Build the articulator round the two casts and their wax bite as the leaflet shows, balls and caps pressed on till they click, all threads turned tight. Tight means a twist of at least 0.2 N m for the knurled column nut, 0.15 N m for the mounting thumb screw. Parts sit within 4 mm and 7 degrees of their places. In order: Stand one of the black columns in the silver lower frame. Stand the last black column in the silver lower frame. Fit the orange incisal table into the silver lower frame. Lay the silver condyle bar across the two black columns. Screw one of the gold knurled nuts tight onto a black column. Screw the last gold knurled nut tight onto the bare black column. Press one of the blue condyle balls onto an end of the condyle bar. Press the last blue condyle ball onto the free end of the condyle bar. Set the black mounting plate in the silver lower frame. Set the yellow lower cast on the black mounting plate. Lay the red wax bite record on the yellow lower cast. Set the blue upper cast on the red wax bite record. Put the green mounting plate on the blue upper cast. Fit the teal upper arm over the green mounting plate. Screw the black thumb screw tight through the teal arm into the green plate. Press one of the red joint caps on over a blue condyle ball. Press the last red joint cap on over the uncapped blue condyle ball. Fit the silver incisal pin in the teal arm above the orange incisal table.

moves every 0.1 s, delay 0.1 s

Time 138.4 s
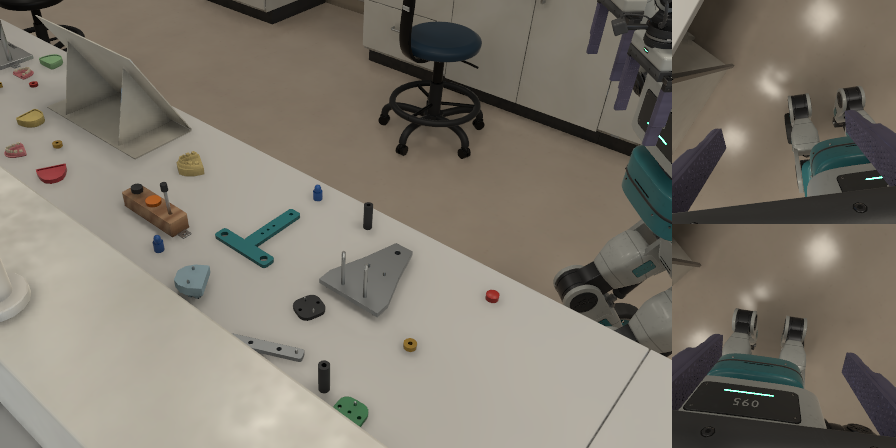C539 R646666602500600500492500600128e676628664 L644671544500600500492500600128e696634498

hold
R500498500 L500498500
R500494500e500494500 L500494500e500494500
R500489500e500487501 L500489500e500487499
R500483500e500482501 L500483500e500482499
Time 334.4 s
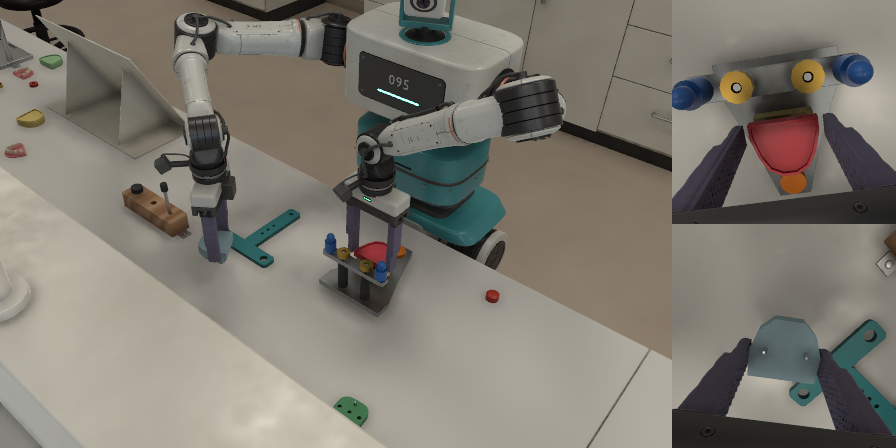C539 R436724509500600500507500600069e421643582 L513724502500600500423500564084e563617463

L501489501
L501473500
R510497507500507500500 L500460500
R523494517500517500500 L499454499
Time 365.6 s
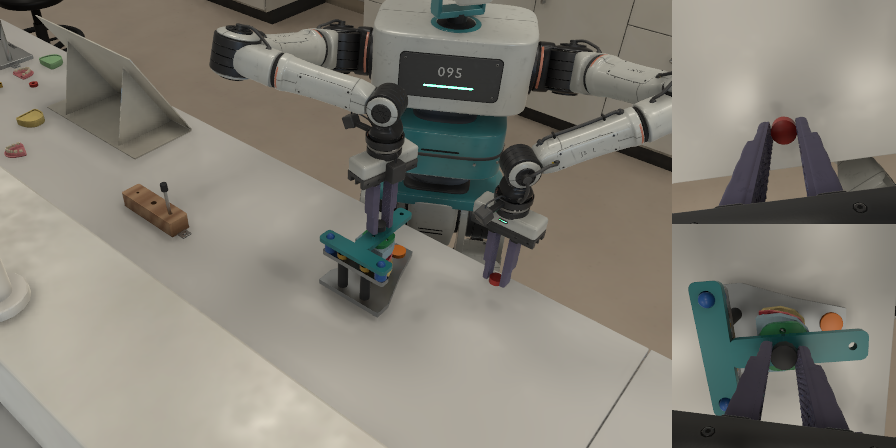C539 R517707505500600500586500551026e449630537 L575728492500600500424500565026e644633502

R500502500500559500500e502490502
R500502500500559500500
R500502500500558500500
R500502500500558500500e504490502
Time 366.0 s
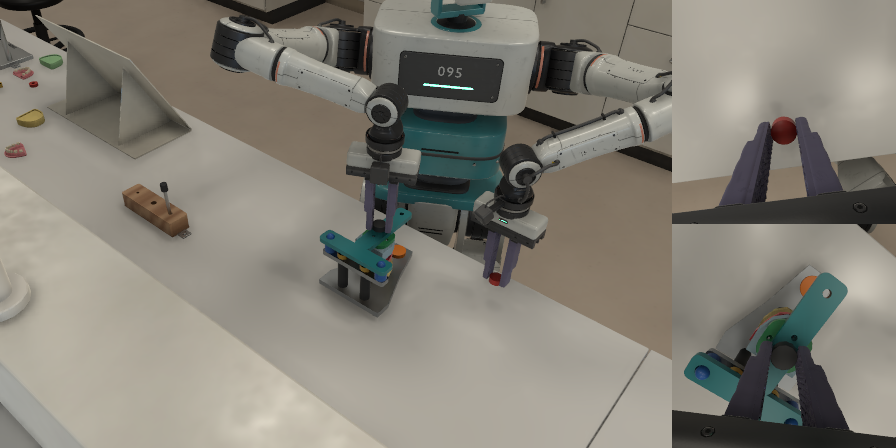C539 R517707505500600500594500466026e450626537 L575728492500600500424500565026e644633502

R500502500500559500500
R500502500500559500500
R500502500500558500500e505488503
R500503500500554500516
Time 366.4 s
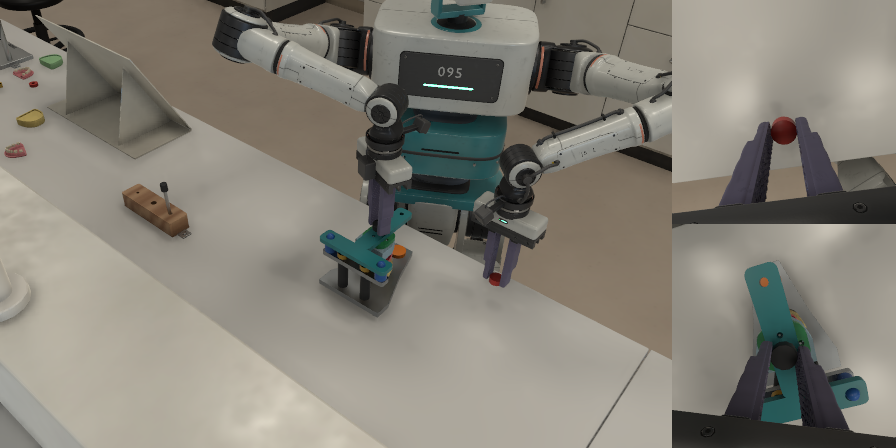C539 R516707505500600500533500406026e452622538 L575728492500600500424500565026e644633502

R500503500500534500500
R500503500500512500500
hold
R501500500500497500500
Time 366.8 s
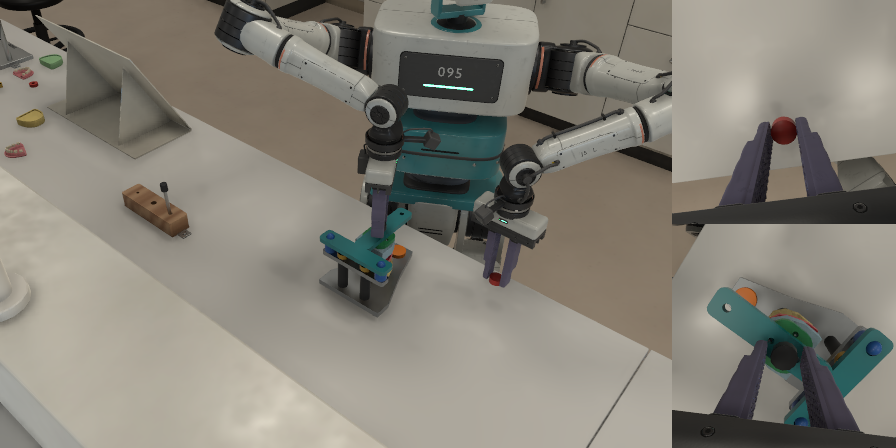C539 R516708505500600500482500402042e453619539 L575728492500600500424500565026e644633502

R501499500500477500500
R500500500499456500500
R499500500500447500500
R499500500500445500500e496509498
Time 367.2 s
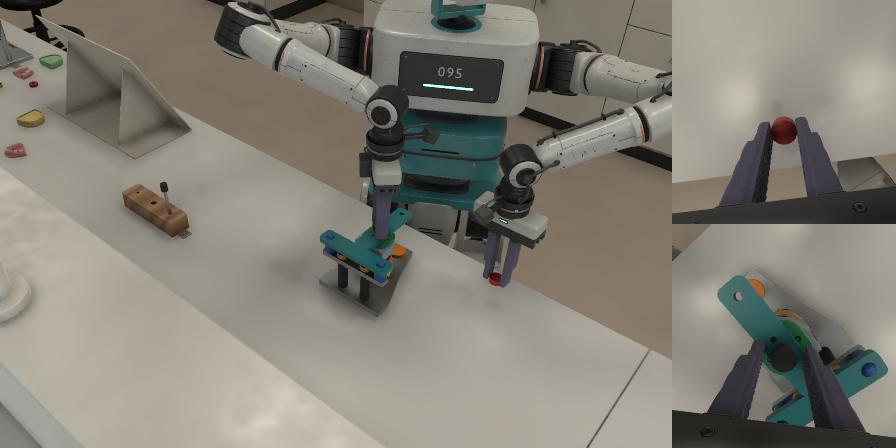C539 R517708505500600500516500401042e452621538 L575728492500600500424500565026e644633502

R500500499500445500500
R500500500500445500500
R500500500500445500500
R500500500500445499500e497508499
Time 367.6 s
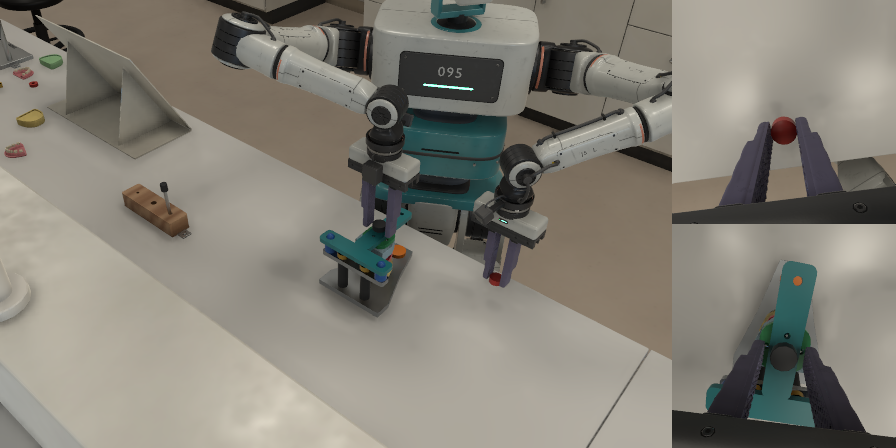C539 R516708505499600500585501447042e450626537 L575728492500600500424500565026e644633502

R500500500500445500500
R500500500499445500500
R500501500500445500500
R500500499500445500500
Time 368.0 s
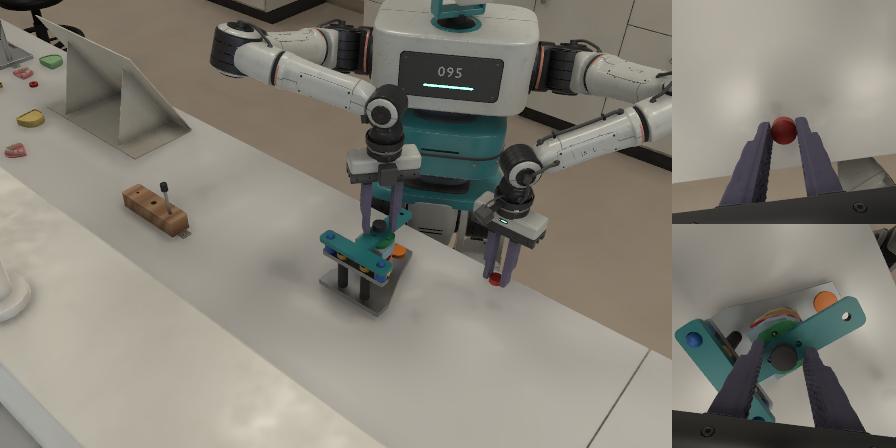C539 R517708505500600500596500528042e449630537 L575728492500600500424500565026e644633502

R501500500500445500500e499505499
R500500500500445500500
R500500500500445500500
R500500500500445500500
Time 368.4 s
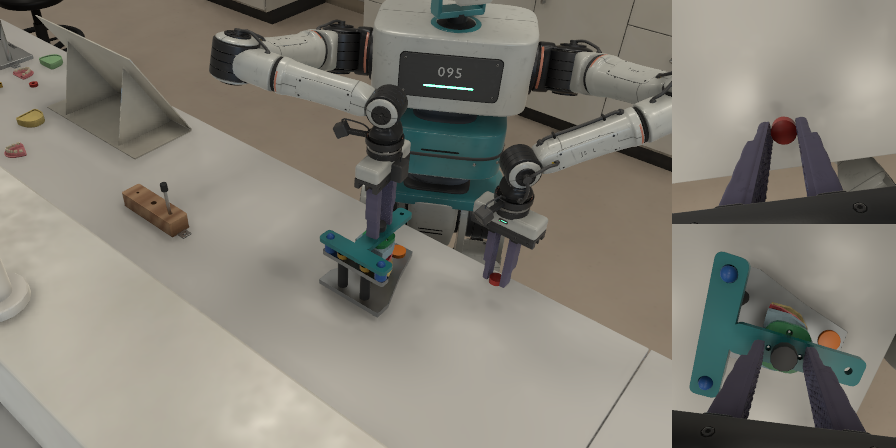C539 R517708505500600500543500590042e448633536 L575728492500600500424500565026e644633502

R500500501500445500500e499506499
R500500501500445500500
R500500500500445500500
R500500500500445500500e500505499
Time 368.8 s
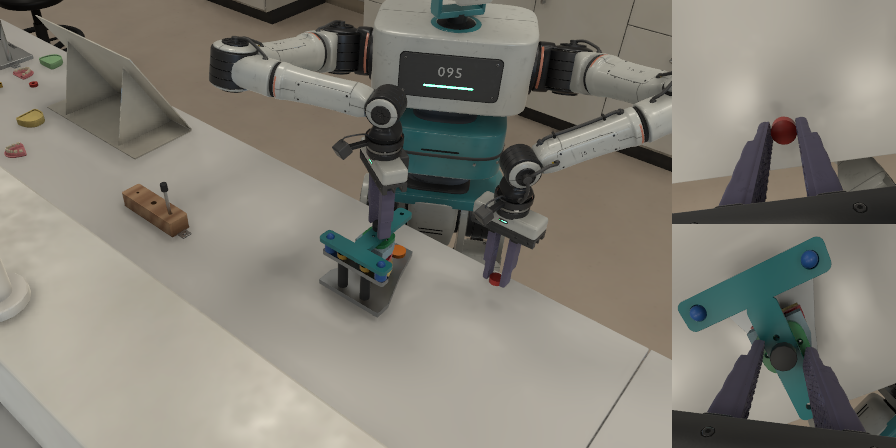C539 R517707506500600500461500592042e448636536 L575728492500600500424500565026e644633502

R500500500500445500500
R500500500500445500500
R500500500500445500500
R500500500500445500500e500503499
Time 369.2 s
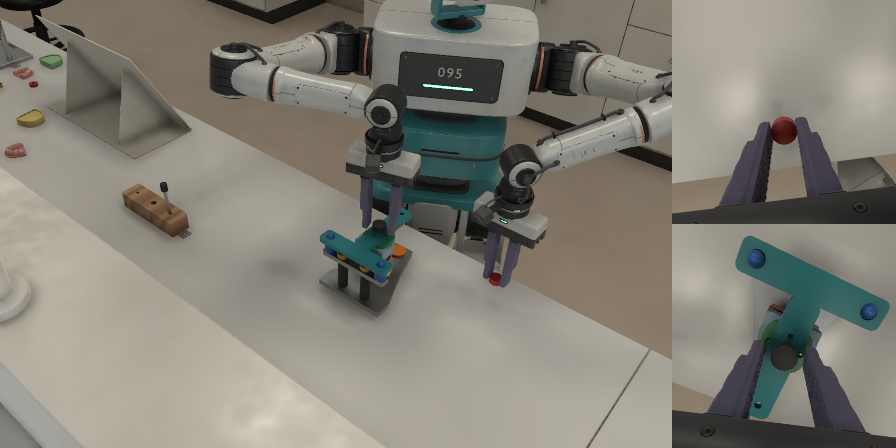C539 R517707506500600500405500531042e447639535 L575728492500600500424500565026e644633502

R500500500500445500500
R500501500500449500460
R500501500500468500460
R500500499499489500460
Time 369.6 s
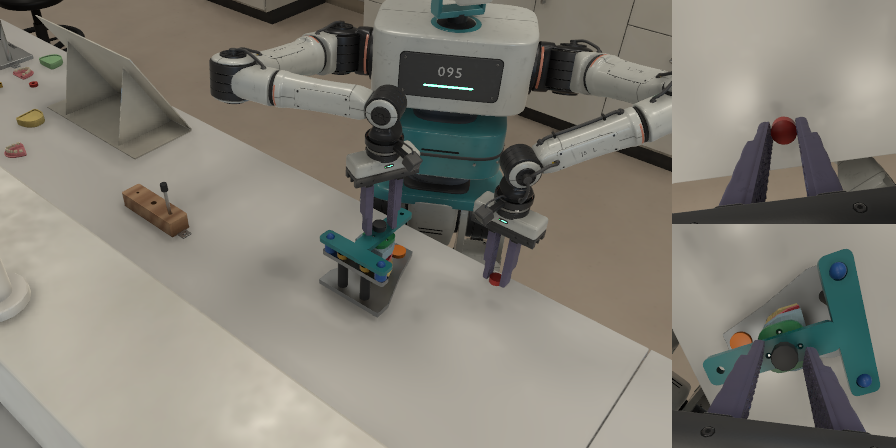C539 R517708506500600501412501452042e447642535 L575728492500600500424500565026e644633502

R500500500
hold
R500500500500500500490
R500500500500500500490
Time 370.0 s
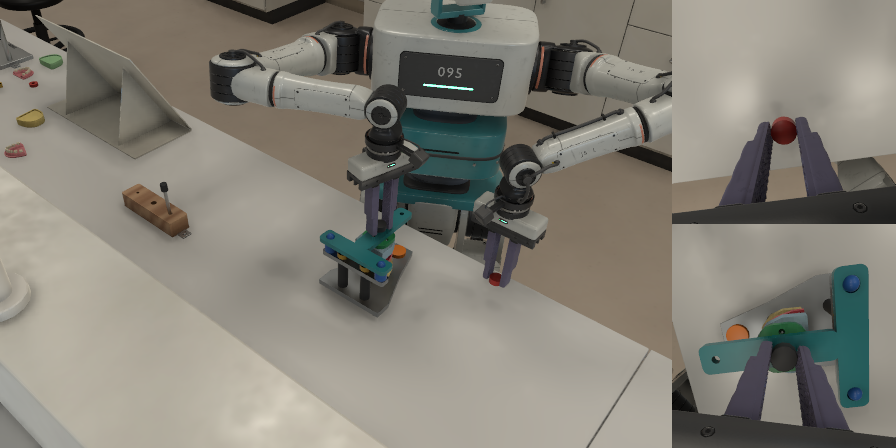C539 R517708505500600500418500443026e447642535 L575728492500600500424500565026e644633502

R500500500500500500490
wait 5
R500500500500524500500
R500500500501547500500e500494501
R500500500501554500500
R500500500500555500500
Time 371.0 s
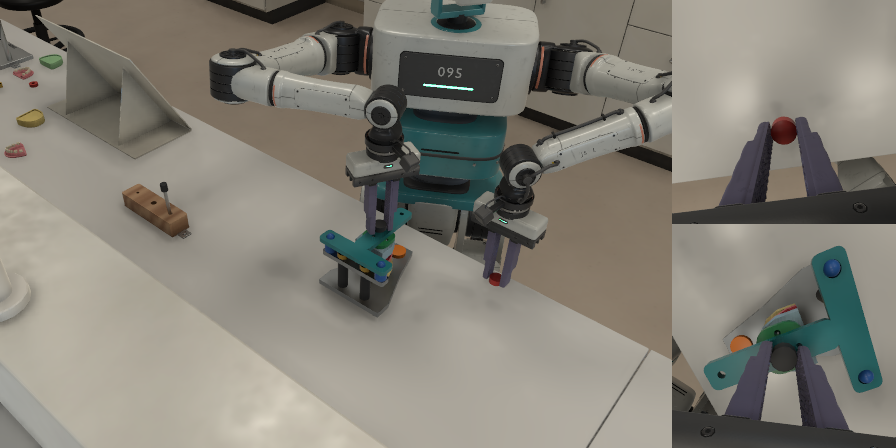C539 R517708505500600500403500476026e447641535 L575728492500600500424500565026e644633502

R500500500500555500500e501493501
R500500500500555500500
R500500500500555500500
R500500500500555500500
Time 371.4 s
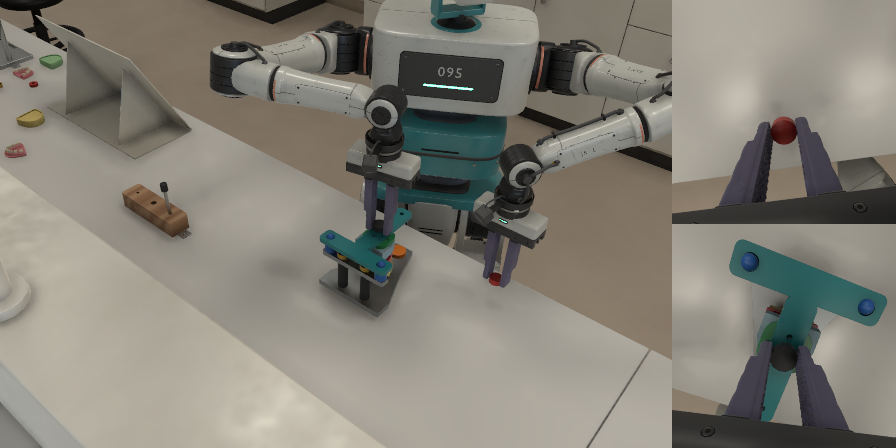C539 R517708505500600500417500556026e448638535 L575728492500600500424500565026e644633502

R500500500500555499500e501492502
R500500500500555499500
R500500500500555500500
R501500500500556500500
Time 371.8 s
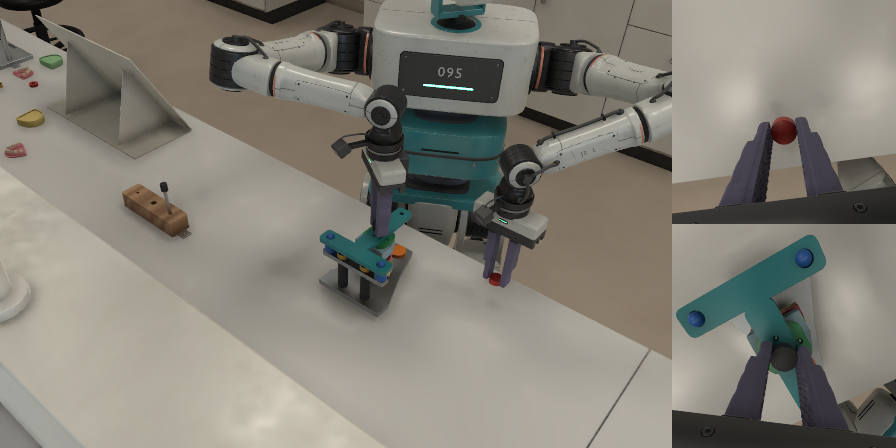C539 R517708505500600500487500599026e448635536 L575728492500600500424500565026e644633502

R501500500500556500500e501491502
R500500500500555500500
R500500500500555500500
R500500500500555500500
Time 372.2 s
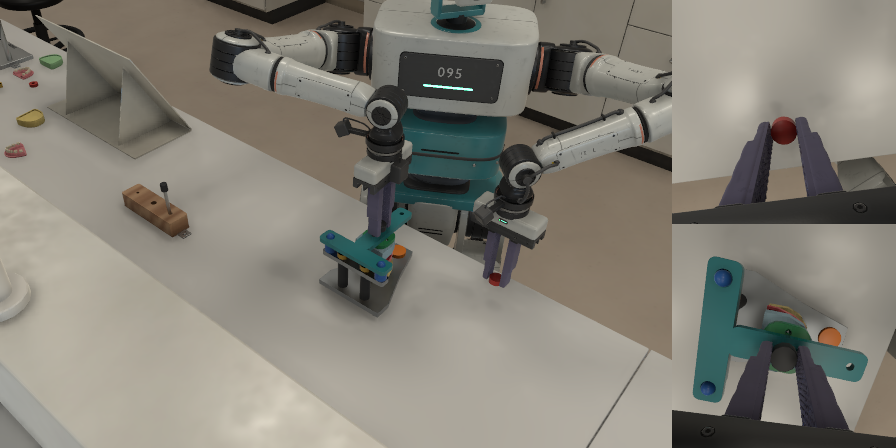C539 R517708505500600500566500575026e449632536 L575728492500600500424500565026e644633502

R500500500499555500500e502490502
R500500500499555500500
R500500500500555500500
R500500500500555500500e503490502
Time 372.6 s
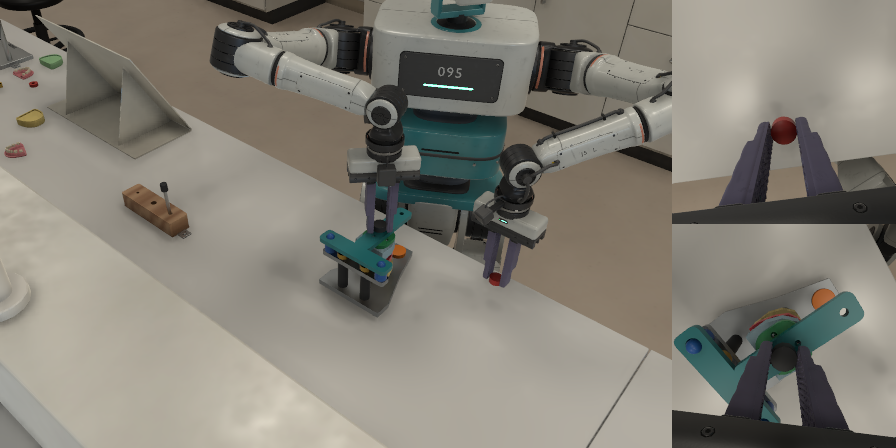C539 R517708505500600500600500501026e449629537 L575728492500600500424500565026e644633502

R500500500500555500500
R500500500500555500500
R500500500500555500500
R500500500500555500500e505488503
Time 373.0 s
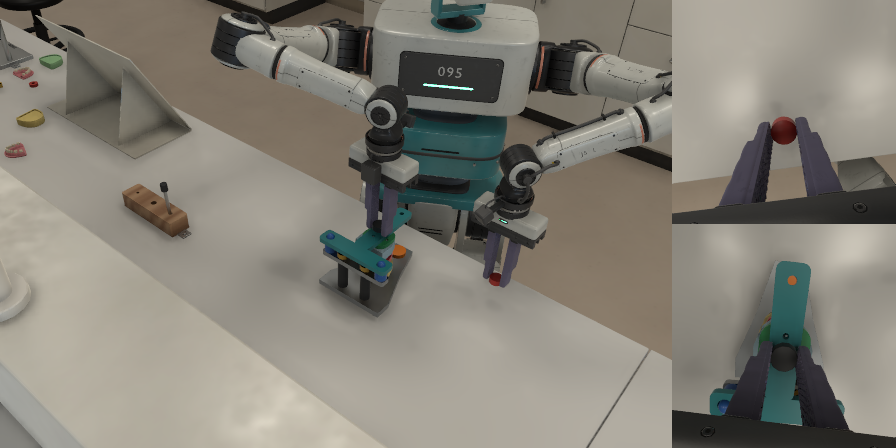C539 R517708505500600500567500426026e450625538 L575728492500600500424500565026e644633502

R500500500500555500500
R500500500500551500516
R500500500500532500500
hold
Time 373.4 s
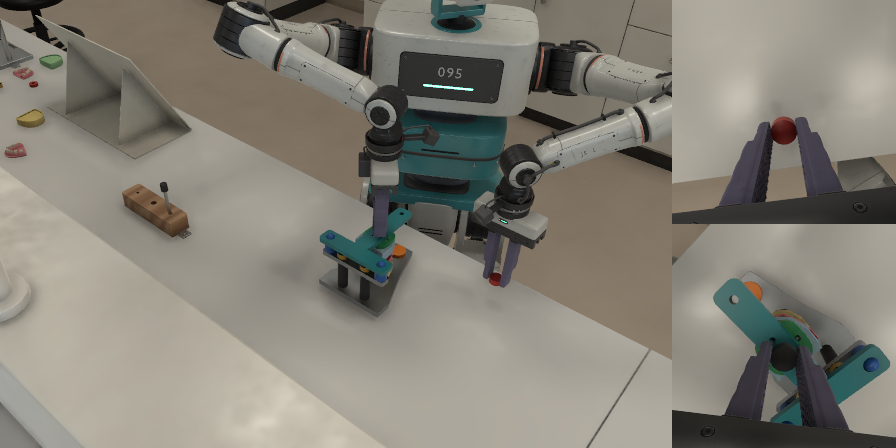C539 R517708505500600500491500400026e452620539 L575728492500600500424500565026e644633502

hold
R500500500500496500500
R500500500500477500500
R500500500500456500500
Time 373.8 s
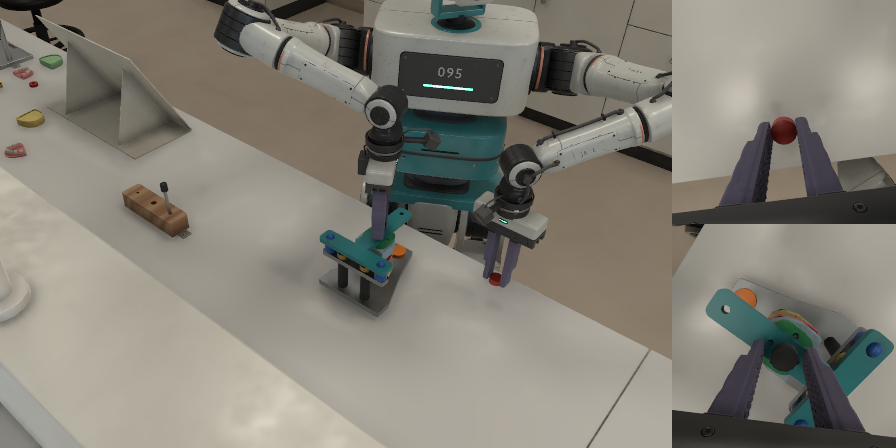C539 R517708505500600500484500401042e453620539 L575728492500600500424500565026e644633502

R499500499500446500500e497509497
R499500499500445500500
R500500500500445500500
R500501500499445500500
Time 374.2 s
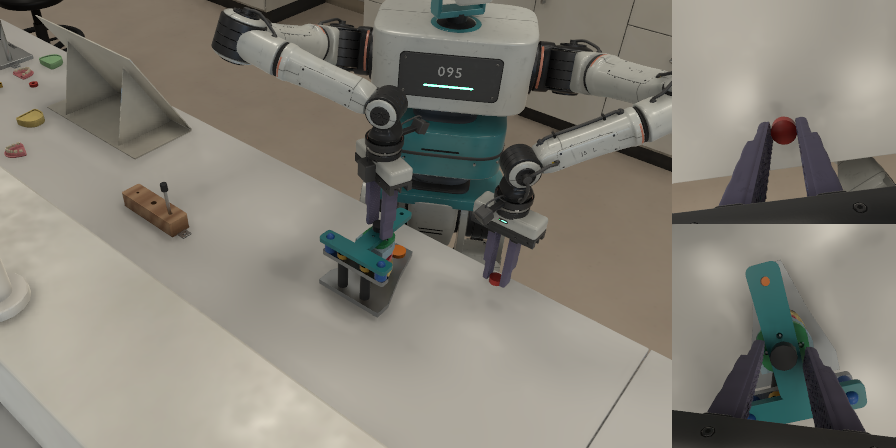C539 R517708505500600500555500417042e451624538 L575728492500600500424500565026e644633502

R500501500499445500500
R500500500500445500500e498506499
R500500500500445500500
R501500500500445500500
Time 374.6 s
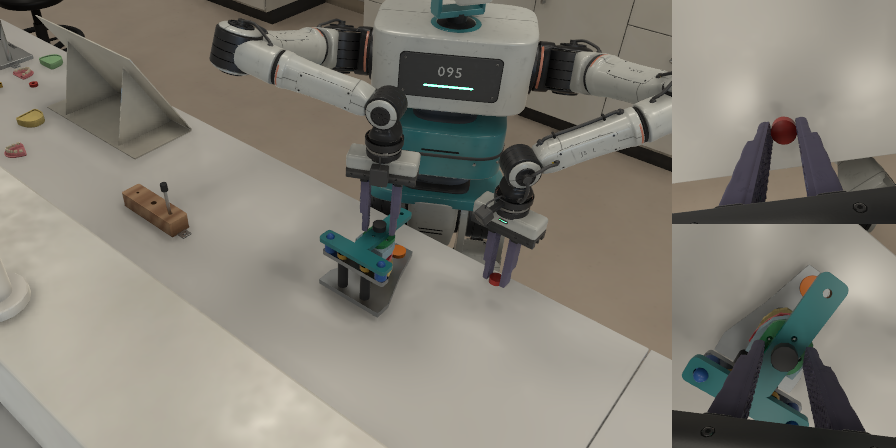C539 R517708505500600500597500476042e449628537 L575728492500600500424500565026e644633502

R500500500500445500500
R500500500500445500500
R500500500500445500500e499505499
R500500500500445500500
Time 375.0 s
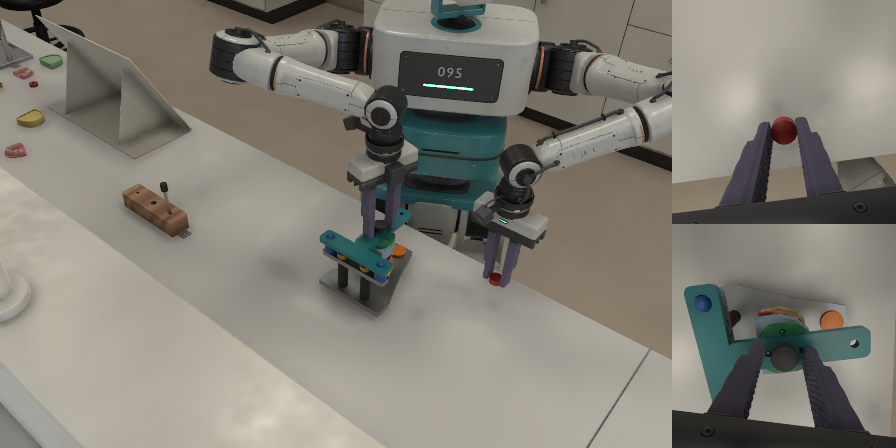C539 R517708505500600500576500565042e448633536 L575728492500600500424500565026e644633502

R500500500500445500500
R500500500500445500500
R500500500500445500500e499505499
R500500500500445500500
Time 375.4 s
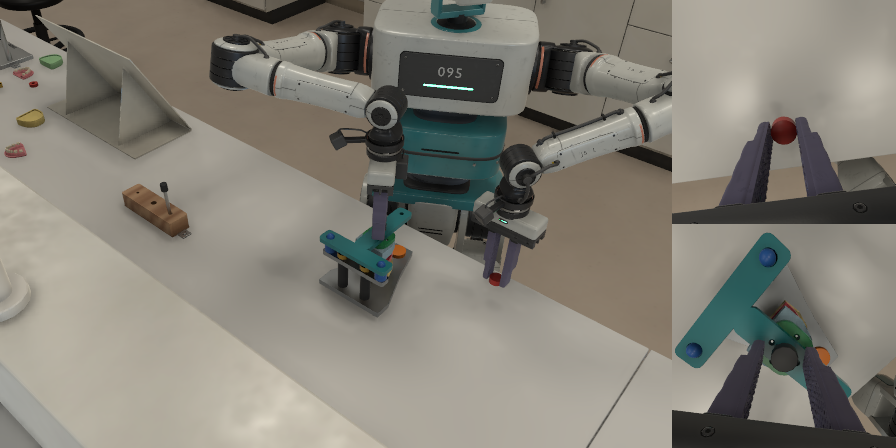C539 R517708505500600500502500600042e448636535 L575728492500600500424500565026e644633502

R500500501500445500500
R500500501500445500500
R500500500500445500500e500505499
R500500500500445500500
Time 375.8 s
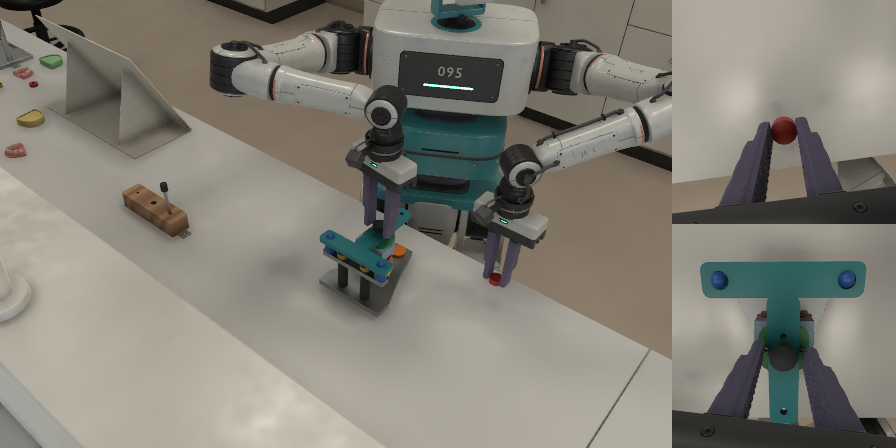C539 R517708505500600500426500568042e447638535 L575728492500600500424500565026e644633502

R500500500500445500500
R500500500500445500500e500504499
R500500500500445500500
R500500500500449500460
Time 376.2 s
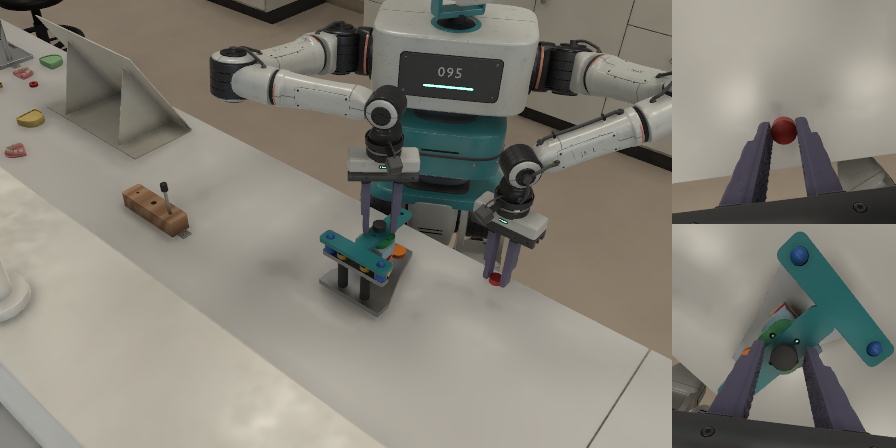C539 R517708505500600500401500490042e447641535 L575728492500600500424500565026e644633502

R500500500500468500460
R500500500500489500460
hold
R500501500500500500461
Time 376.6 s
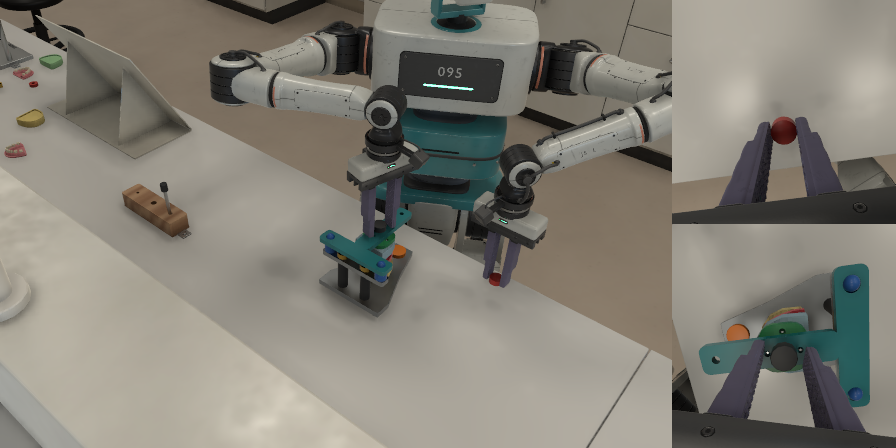C539 R517708505500600500418500443039e447642534 L575728492500600500424500565026e644633502

hold
hold
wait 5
R500501500500524500500
R500501500500547500500e501493501
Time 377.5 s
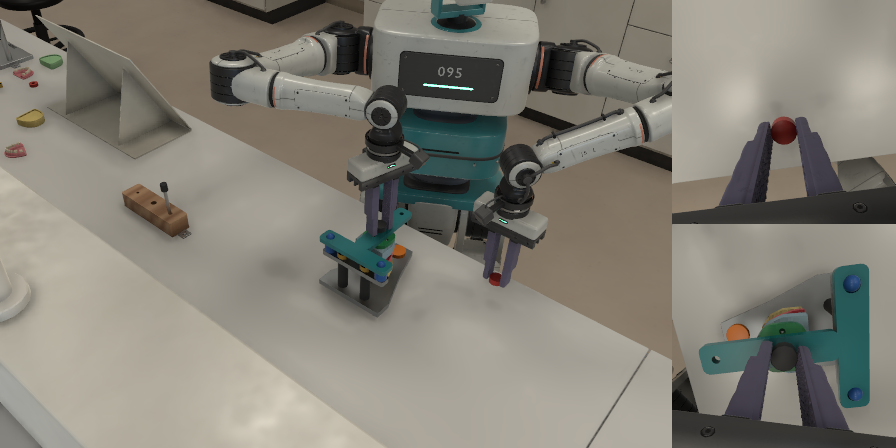C539 R517708505500600500415500447026e447642534 L575728492500600500424500565026e644633502

R500501500500555500500
R500501500500556500500
R500501500500555500500
R500501500500555500500e501493501
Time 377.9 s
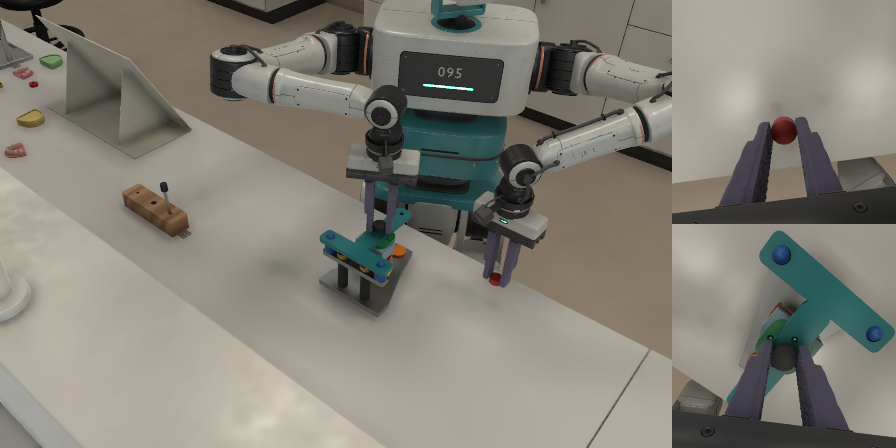C539 R517708505500600500404500528026e447640535 L575728492500600500424500565026e644633502

R500501500500556500500
R500501500500556500500
R500501500500555500500e501493501
R500501500500555500500
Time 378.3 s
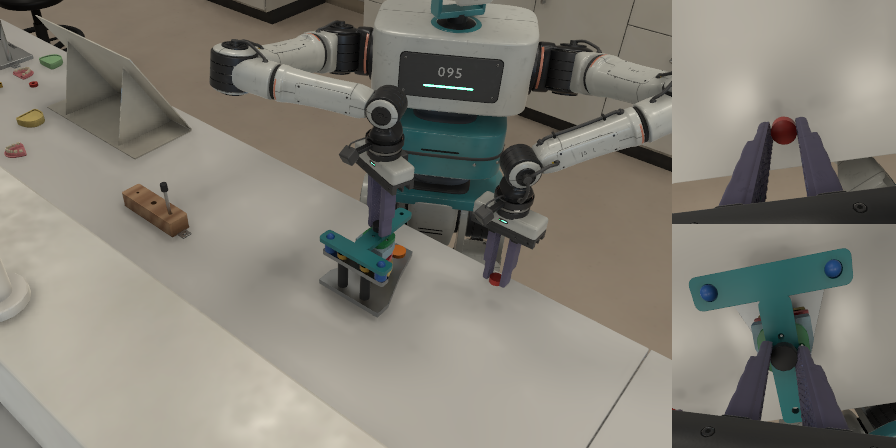C539 R517708505500600500457500590026e448637535 L575728492500600500424500565026e644633502

R500501500500555500500
R500501500500555500500e501494501
R500501500500555500500
R500501500500555500500e501491502
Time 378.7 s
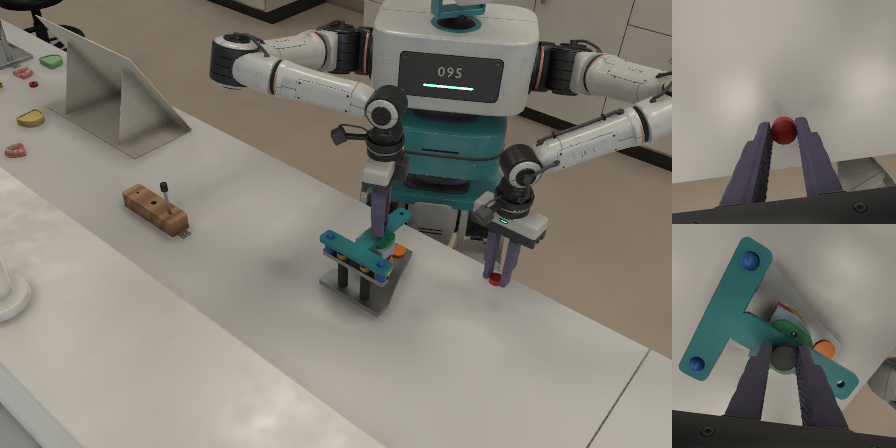C539 R517708505500600500539500592026e448634536 L575728492500600500424500565026e644633502

R500501500500555500500
R500501500500555500500
R500501500500555500500
R500501500500555500500e502490502
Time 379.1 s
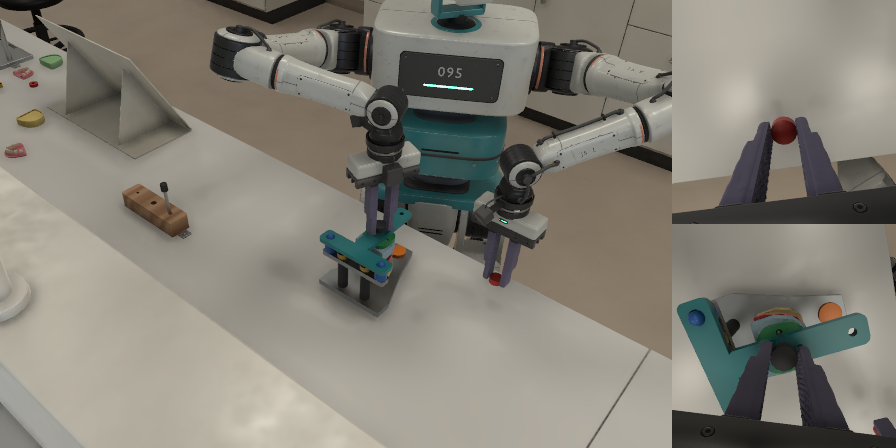C539 R517708505500600500595500532026e449631536 L575728492500600500424500565026e644633502

R500501500500555500500
R500501500500555500500
R500501500500555500500
R500501500500555500500e503489503
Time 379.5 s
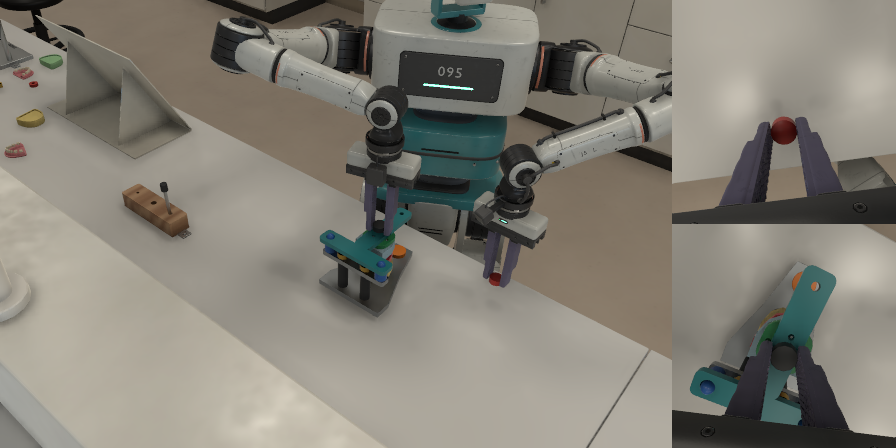C539 R517708505500600500587500450026e450627537 L575728492500600500424500565026e644633502

R500501500500555500500
R500501500500555500500
R500501500500555500500
R500501500500551500516
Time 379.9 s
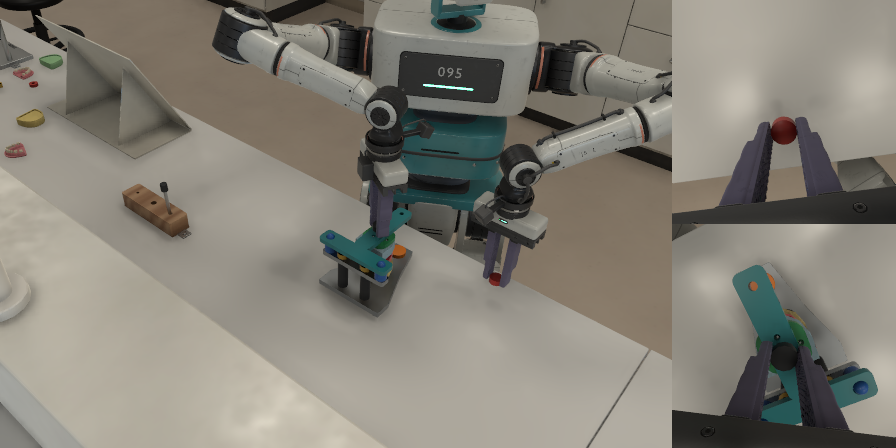C539 R517708505500600500520500402026e451623538 L575728492500600500424500565026e644633502

R500501500500532500500
R500501500500511500500
hold
hold
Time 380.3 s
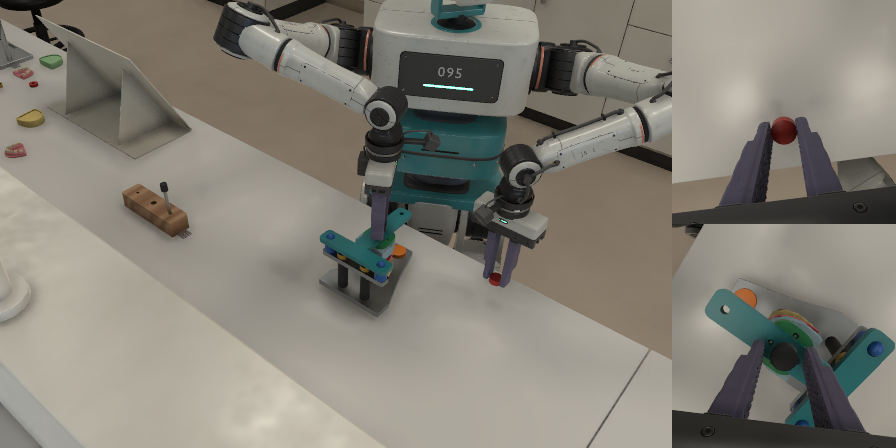C539 R517708505500600500481500402042e452621539 L575728492500600500424500565026e644633502

hold
R500500500500496500500
R500500500500477500500
R500500499499456500500e498505499
R500500499499446500500
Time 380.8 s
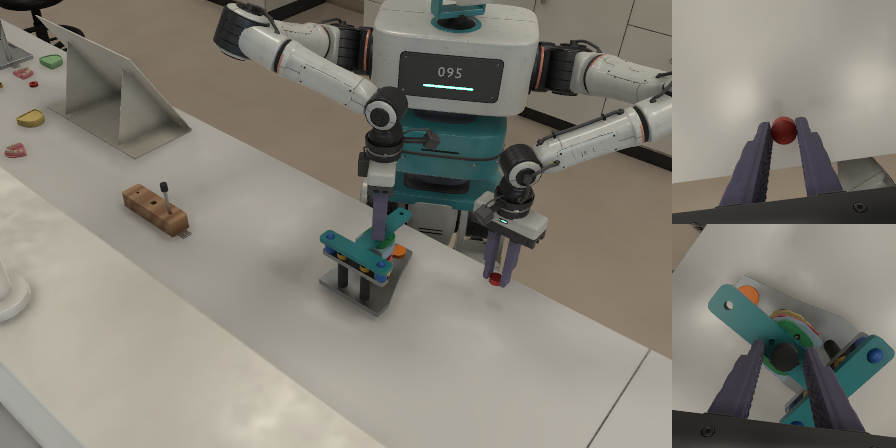C539 R517708506500600501497501400042e452622538 L575728492500600500424500565026e644633502

R500499500500445500500
R500500500500445500500
R500500500500445500500
R500500500500445500500e498507498
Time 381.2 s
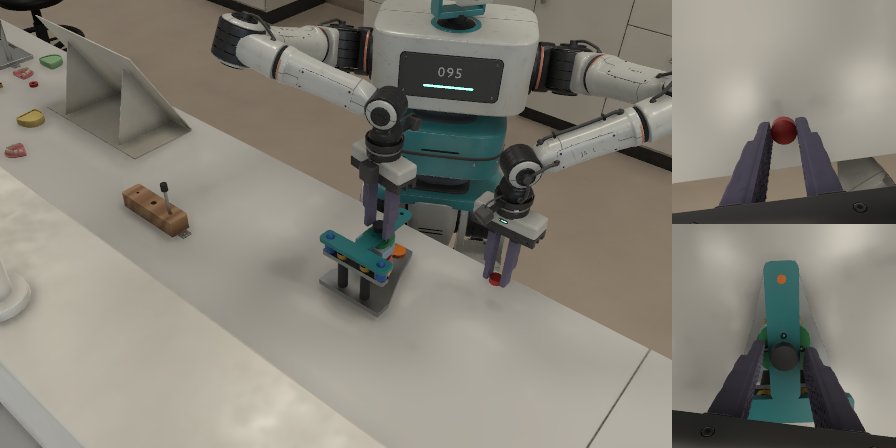C539 R517708505500600500572500430042e450626537 L575728492500600500424500565026e644633502

R500500499500445500500
R500500500500445500500
R500500500500445500500
R500500500499445500500
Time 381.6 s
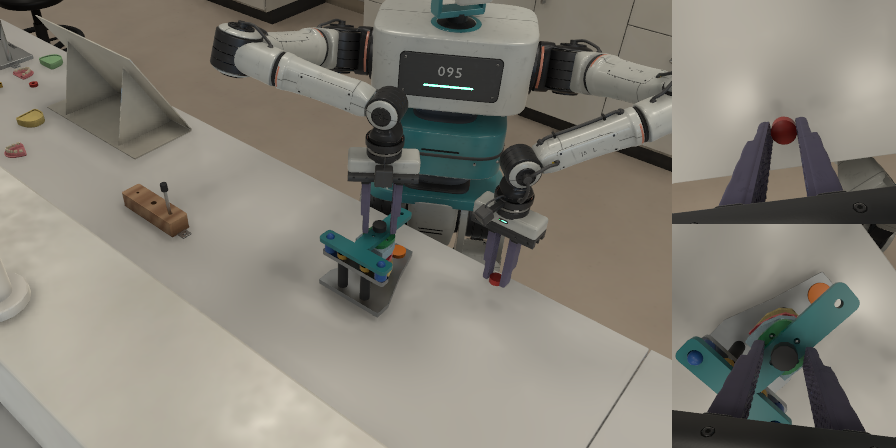C539 R517708505500600500600500507042e449630536 L575728492500600500424500565026e644633502

R500501500500445500500e497506500
R500500500500445500500
R500500500500445500500
R500500500500445500500
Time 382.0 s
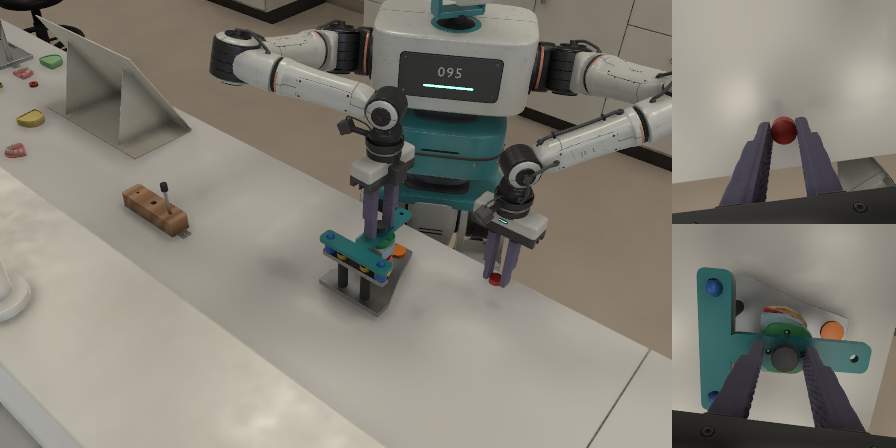C539 R517708505500600500561500580042e448633536 L575728492500600500424500565026e644633502

R500500501500445500500e499505499
R501500501500445500500
R501500500500445500500
R500501500500445500500
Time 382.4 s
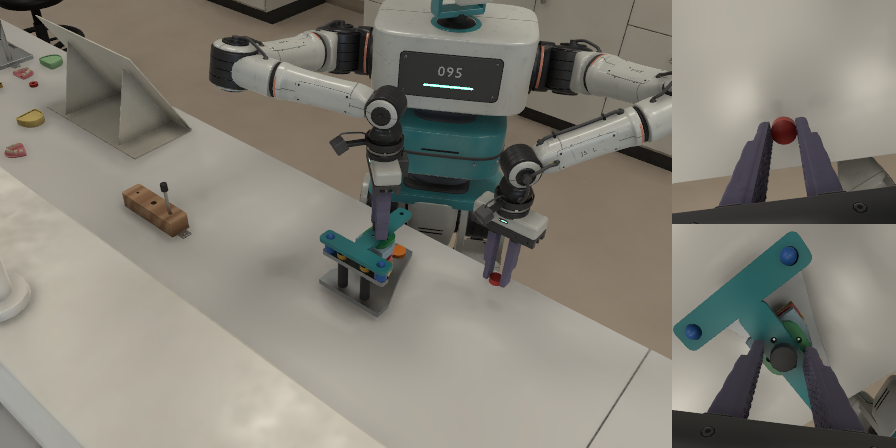C539 R517708505500600500481500598042e448636535 L575728492500600500424500565026e644633502

R499500500500445500500e499504500
R500500500500445500500
R500500500500445500500
R500500500500445500500
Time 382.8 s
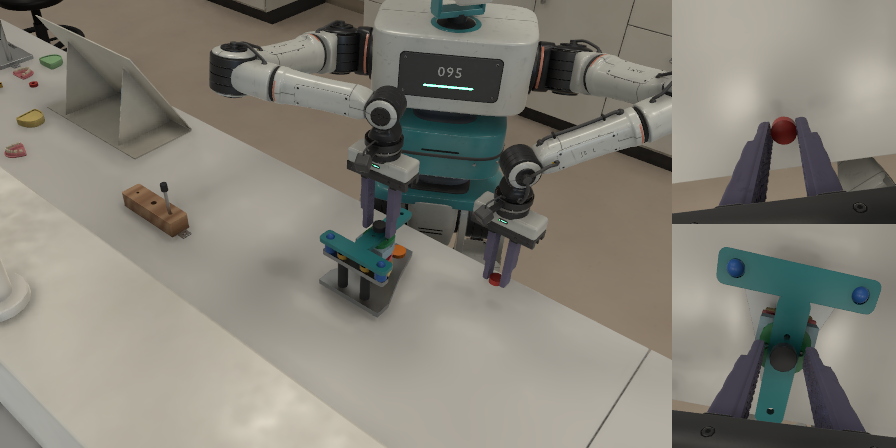C539 R517708505500600500414500551042e447639535 L575728492500600500424500565026e644633502

R500500500500445500500e500504499
R500500500500445500500
R500500500500449501460
R500500500499468500460
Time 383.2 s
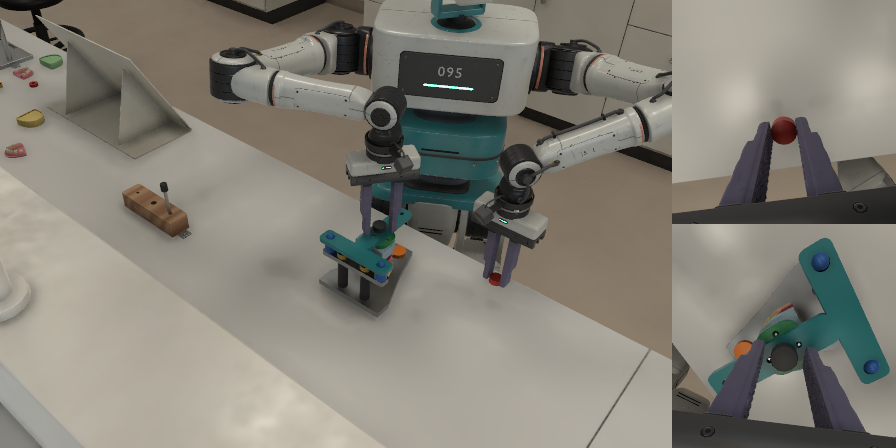C539 R517708506501600500405501469042e447642535 L575728492500600500424500565026e644633502

R500500500500489500460
R499500500500499500468 L500500500
hold
hold
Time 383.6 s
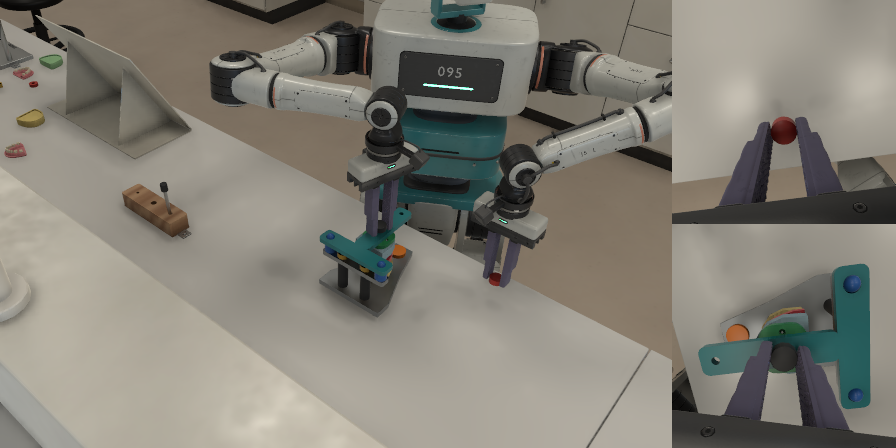C539 R517708505500600500418500443026e447643534 L575728492500600500424500565026e644633502

hold
hold
R500500500500523501500e501495500
R500500500500547500500
R500500500500555500500
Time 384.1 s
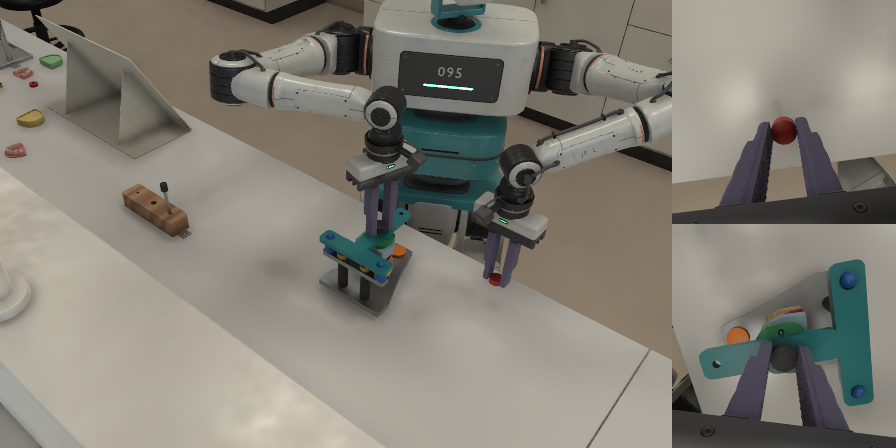C539 R517708505500600500410500456026e447642535 L575728492500600500424500565026e644633502

R500501500500555500500e502494500
R500501500501555500500
R500501500501555500500
R500501500500555500500e501493501
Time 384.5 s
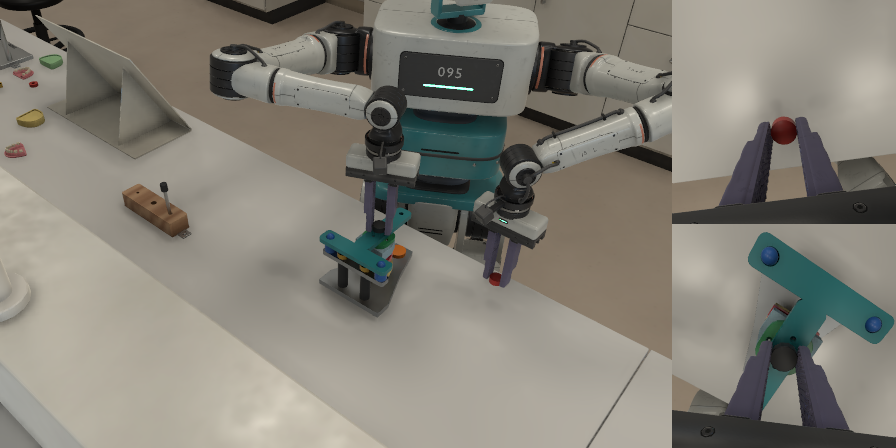C539 R517708505500600500407500538026e447640535 L575728492500600500424500565026e644633502

R500501500500555500500
R500501500500555500500
R500501500500555500500e501493501
R500501500500555500500
